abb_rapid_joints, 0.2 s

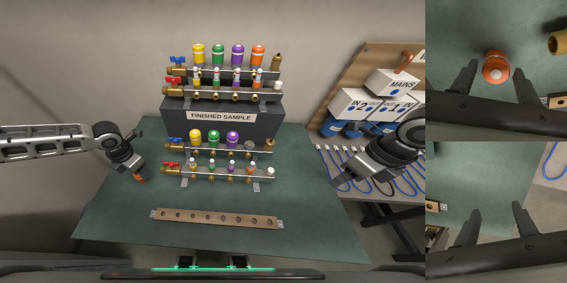R joints 56 94 -70 128 83 -78 14, 294 -373 951, 0 0 -100, 36 -93 0, 50. L joints 80 62 -111 112 74 -65 25, 369 279 846, 0 0 -100, -49 -87 0, 57. Torso joints 463. Base. Head 0 50. Camera 117 0 1331, 64 0 -77, 0 -100 0
T_ROB_R: MoveAbsJ [55.9,93.8,-69.8,128.2,83.1,-77.6,14.1], vmax, fine, tool0;
T_ROB_R: g_MoveTo 49.9;
T_ROB_L: MoveAbsJ [80.2,62.0,-110.8,111.6,73.6,-64.9,25.1], vmax, fine, tool0;
T_ROB_L: g_MoveTo 57.0;
Set_torso [462.9];
Set_base [0.0,0.0,0.0];
Set_head [0.0,50.1];

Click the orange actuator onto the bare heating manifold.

T_ROB_L: MoveAbsJ [78.6,61.2,-111.1,110.3,72.5,-63.4,25.3], vmax, fine, tool0;
Set_head [0.0,49.9];
